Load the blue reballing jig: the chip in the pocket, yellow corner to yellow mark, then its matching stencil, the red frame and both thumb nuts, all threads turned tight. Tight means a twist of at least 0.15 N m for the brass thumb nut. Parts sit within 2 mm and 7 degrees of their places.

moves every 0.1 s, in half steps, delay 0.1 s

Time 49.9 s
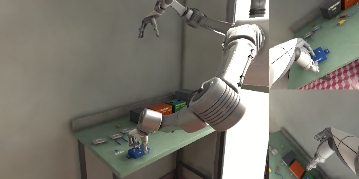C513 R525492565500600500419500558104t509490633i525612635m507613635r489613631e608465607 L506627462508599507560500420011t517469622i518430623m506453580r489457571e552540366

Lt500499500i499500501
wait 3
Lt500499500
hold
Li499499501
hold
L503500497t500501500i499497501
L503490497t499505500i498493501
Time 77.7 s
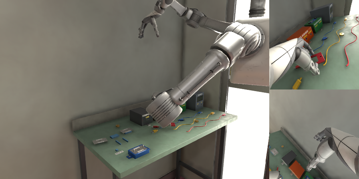C513 R525492565500600500419500558104t509490633i525612635m507613635r489613631e608465607 L553624533528596501498502400021t515476622i517423624m507452571r489455564e528561421

L487460475500490500500
L474452459500486500500
L464452444502482499500
L452462428500480497500i501505499m500500501
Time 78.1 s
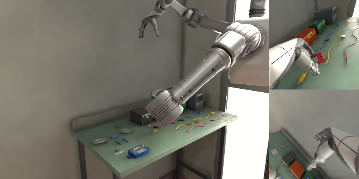C513 R525492566500600500419500558104t509490633i525612635m507613635r489613631e608465607 L549616528528596503505502400021t515476622i517423624m507452571r489455564e528558414

L445474416500478497500t500495499
L439486410500476497500t500494499i501506498m500500499r500500499
L438496408502476499500t500493499i501507498m500499497r500499498
L437500410500476500500t500493498i501508497
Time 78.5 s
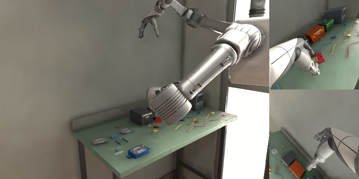C513 R524492565500600500419500558104t509490633i525612635m507613635r489613631e608465607 L537611511529595509521503402021t515476622i517424624m507452572r489455563e530548395

L438500408500476500500t500492498m500499498r499499498
L438500408500476497500t501493499i501507498
L438500408500476497500t501494499m500500499
L438500408500476500500t500496499i500504499
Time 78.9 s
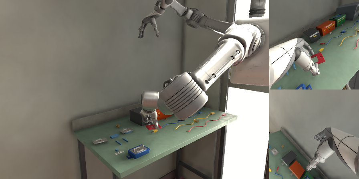C513 R525492565500600500419500558104t509490633i525612635m507613635r489613631e608465607 L524611492528595514537503407022t515476622i517424624m507451569r489453561e535536380

L439504410500476500500m500501502r500501501
L445514416500478500500r501501502
L453522429502480499500
L466532447500484500500m500500502r500501502
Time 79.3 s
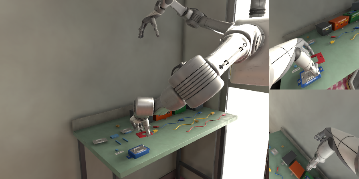C513 R525492565500600500419500558104t509490633i525612635m507613635r489613631e608465607 L511612474526595519552503415021t515476622i517424624m507452570r489454562e540525370

L477536464500488500500
L489530481500490500500i501505498r500500501
L497520490i500504498
L502510496
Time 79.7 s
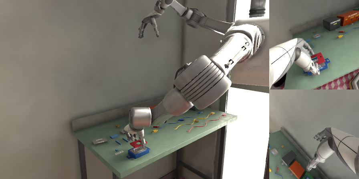C513 R524492565500600500419500558104t509490633i525612635m507613635r489613631e608465607 L505619466525594523560503420021t515476622i517424624m507452572r489455564e543527368

hold
hold
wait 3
L503498500
hold
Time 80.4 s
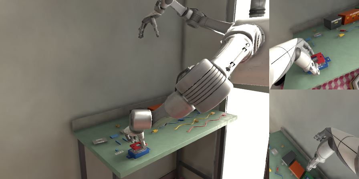C513 R525492565500600500419500558104t509490633i525612635m507613635r489613631e608465607 L504621465524594523561503421022t515476622i517424623m507452572r489455564e544528368

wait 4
L503496503
hold
hold
hold
L504500502
L504504502501498502500
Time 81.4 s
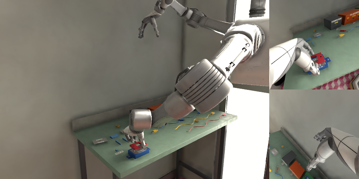C513 R524492565500600500419500558104t509490633i525612635m507613635r489613631e608465607 L504620465524594523561503421022t515476622i517424623m507452572r489455564e544528368

L503508500
L503510500
L503510500500500500500
L503498500i500504500
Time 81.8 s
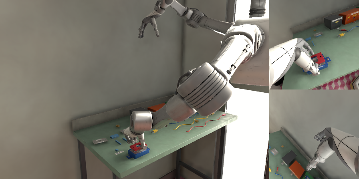C513 R525492565500600500419500558104t509490633i525612635m507613635r489613631e608465607 L504622466524594523562504421022t515476622i517424623m507452572r489455564e545531368

Lt501494499
Lm500500499r500500499
hold
Li501505498
